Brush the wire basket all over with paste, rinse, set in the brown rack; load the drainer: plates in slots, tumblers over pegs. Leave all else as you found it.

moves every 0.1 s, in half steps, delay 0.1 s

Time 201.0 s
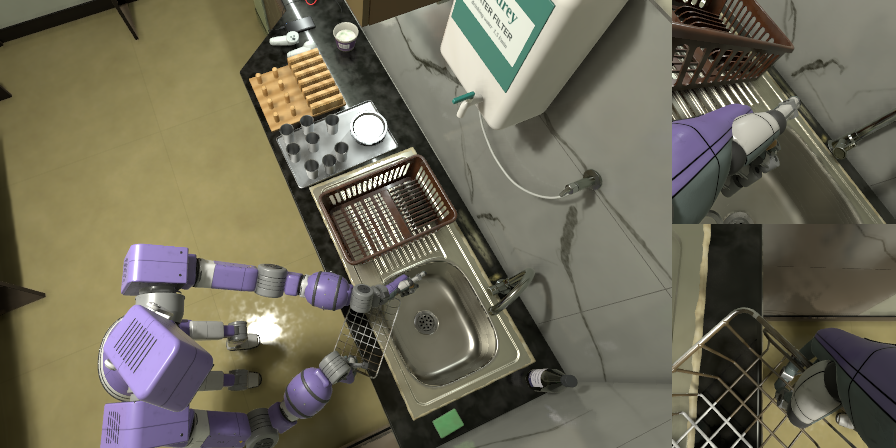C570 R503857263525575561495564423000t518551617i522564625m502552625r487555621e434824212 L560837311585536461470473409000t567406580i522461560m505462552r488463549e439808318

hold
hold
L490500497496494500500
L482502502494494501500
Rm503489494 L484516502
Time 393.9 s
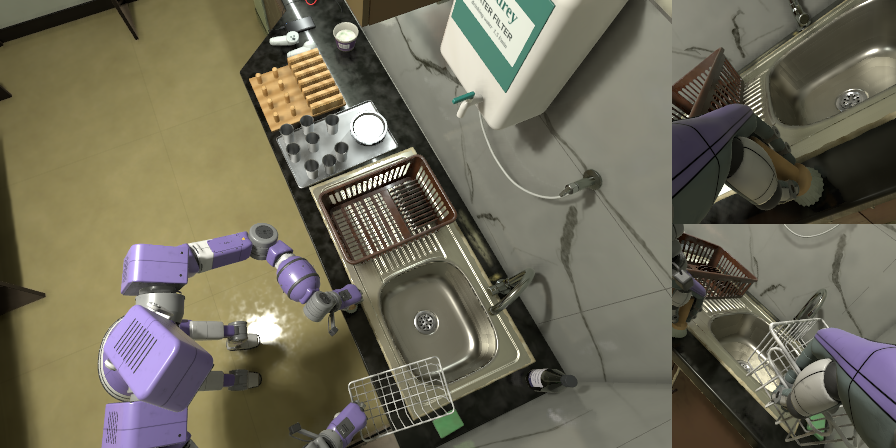C570 R501807227518598513575478562000t520549622i518557626m506545621r490543556e424801166 L501845307500600500414500448014t515467624i524436625m506439624r490459560e430808351

L500422500t501481493i498512496m500508497
R496500500 L498416502
R486506504500496498500 L493418509500504498500t502479492i498513496m500509496r500499499e512462513
R475514507500490498500 L484428520502510498500e500466530
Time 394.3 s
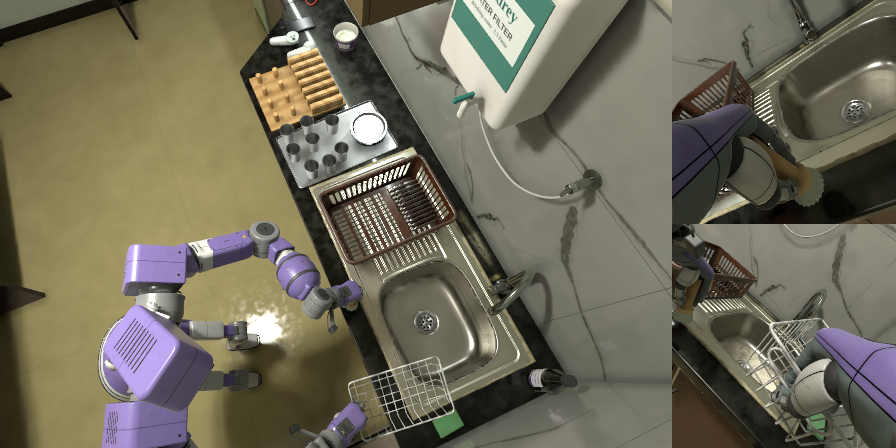C570 R501807227518598513575478562000t520549622i518557626m506545621r490543556e423801165 L500829307500600500414500449013t515466624i524437625m506439625r490458559e433801352

R461524513502486498500 L473436540503516494500t503477491i498514495m500510495r500499498
R451532514502482498500 L460448553503522492500
R447530515502482498500 L457452560503526492500i497513495
R448532517500482498500 L455454562503526492500t502478492m499510496
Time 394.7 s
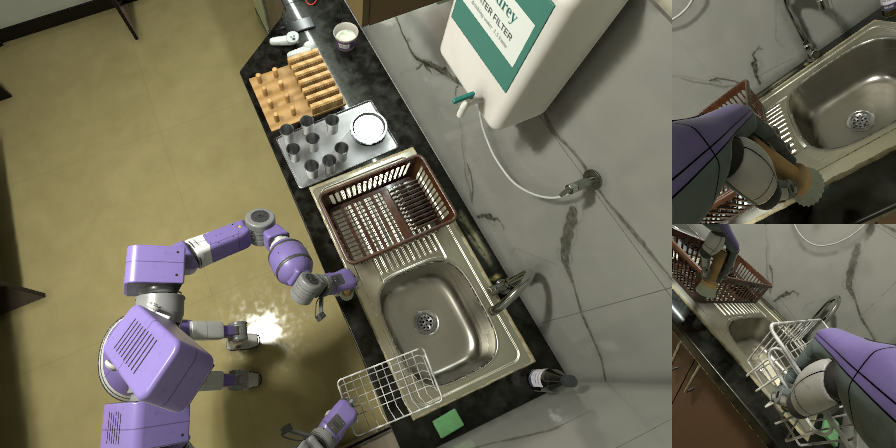C570 R492813230517597515567477570000t520549622i518557626m506545621r490543556e416803162 L494816316506600502408506461013t515466624i525437625m506439624r490457557e426797365

R448534517500480498500 L455454562503526492500t502479492i497512496m499509496r500500499
R447532515502480498500 L455456560503526492500
R447534515502480498500 L457454560503526492500e420464572
R447534515500480500500 L460458555503524492500
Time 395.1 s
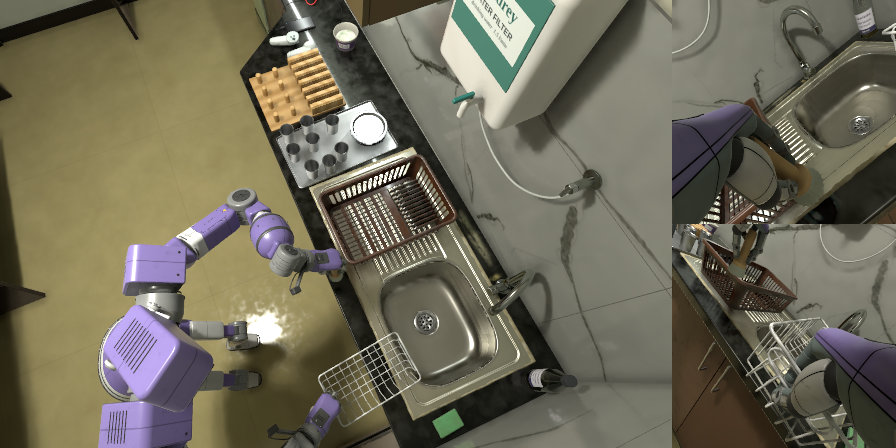C570 R481820233515597518556477579000t520549622i518557626m506545621r490543556e409804158 L485806329513599502403513480013t514466624i524437625m506439624r490457556e411791381

R449532514500482500500 L471470540501518494500t503480493m500508497
R453530514502484498500 L483482526500510498500
R463522511502486498500 L494490513500504500500
R479512507 L498498502
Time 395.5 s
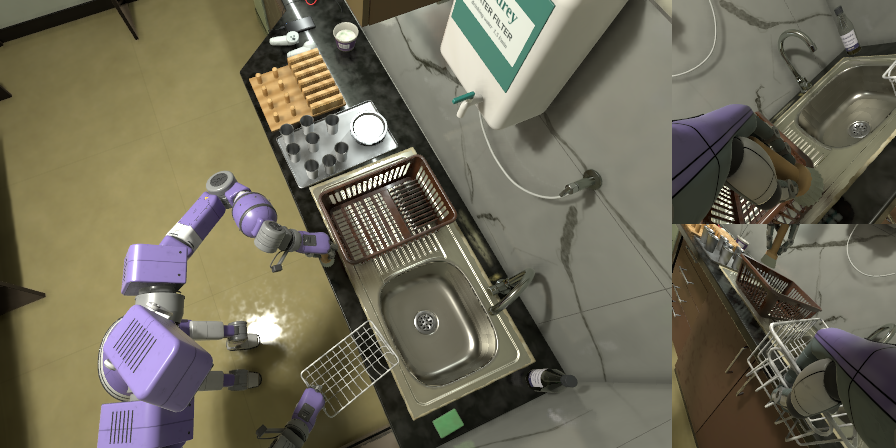C570 R470827237513597519546477586000t520549622i518557626m506545621r490543556e403804156 L480801337517599501402517491013t515466624i524437625m506439625r490457556e401787387

R490506503502496500500
hold
Lt502481493
hold
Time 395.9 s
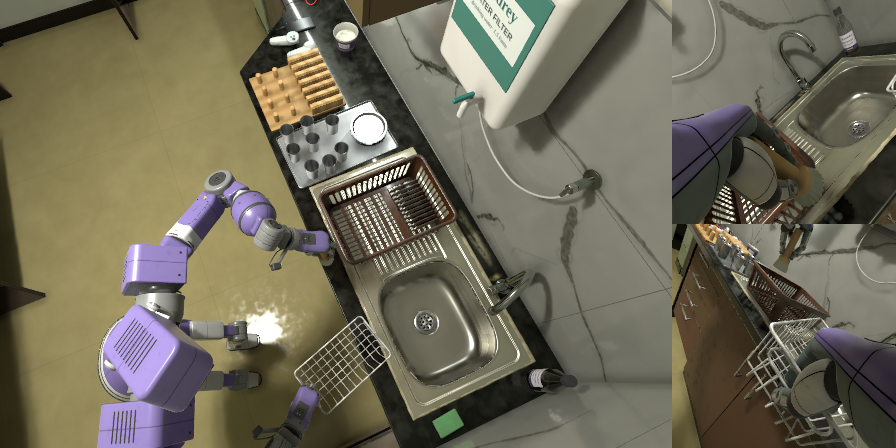C570 R468828237512597520543476587000t520549622i518557626m506545621r490543556e402804156 L480801337517599502402517491013t515466624i524437625m506440625r490457556e402787387

hold
Re498532518
Re496562537
Re493592559
